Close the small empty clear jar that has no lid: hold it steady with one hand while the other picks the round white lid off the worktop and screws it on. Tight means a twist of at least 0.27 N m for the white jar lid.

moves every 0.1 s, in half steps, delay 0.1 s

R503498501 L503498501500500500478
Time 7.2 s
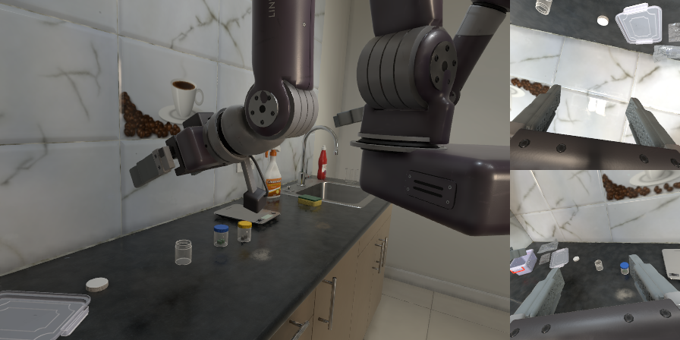C510 R549497444406530515517506598094e626421408 L465520371430543557439506421094e512427341

L503506517499502498500
R503500501 L505518541498506492500
L505532564496508489500
L506542582494510485500
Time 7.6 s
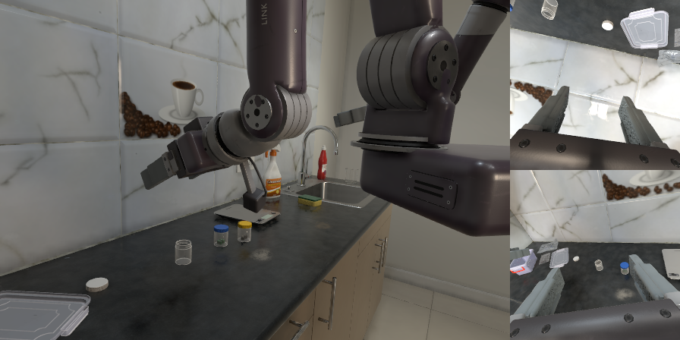C510 R549497444406530515517505598094e626421408 L465523377433546558437507422072e510427343

L507548591493512483500
L506550594491512484500
L506552594489510485500
L507552591487508486500
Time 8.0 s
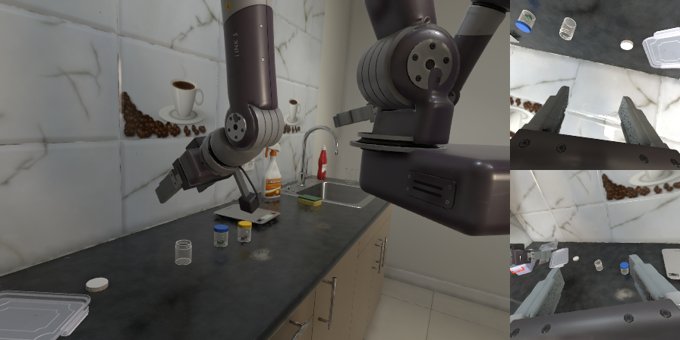C510 R549497444406530515517506598094e626421408 L466534397444557560432510427072e502432359

L503554589487506486500
L500556588487506489500
L498558584487504489500
L497560583485502490500
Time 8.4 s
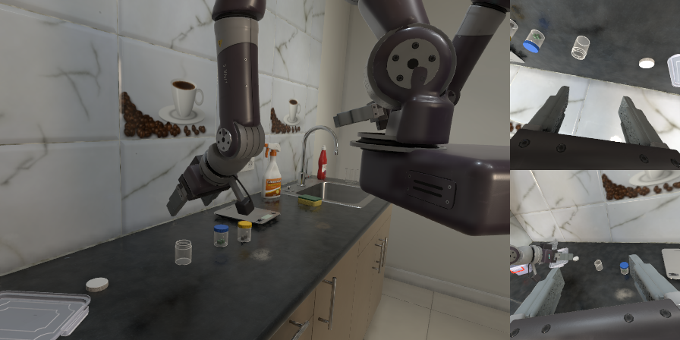C510 R549497444406530515517506598094e626421408 L465547417453567557430510430072e498438380

L495562579484500493500
L493566576484498493500
L489570569484494493500
L487572561484492496500
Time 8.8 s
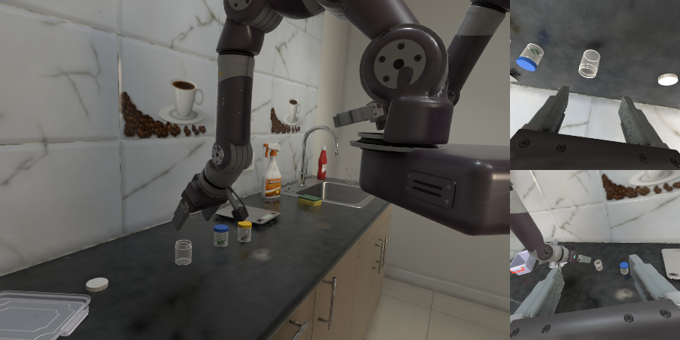C510 R549497444406530515517506598094e626421408 L463561435457576548431506428072e498448398

L484566549485492497500
L486558531487494498500
L490538515493496500500
hold
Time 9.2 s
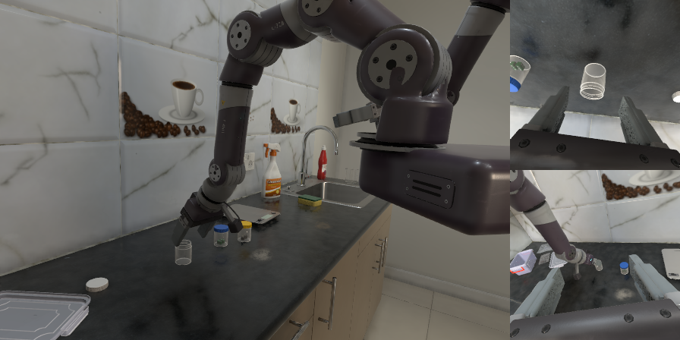C510 R549497444406530515517506598094e626421408 L460576444457582538435501424072e499461410

hold
hold
L502498499
hold
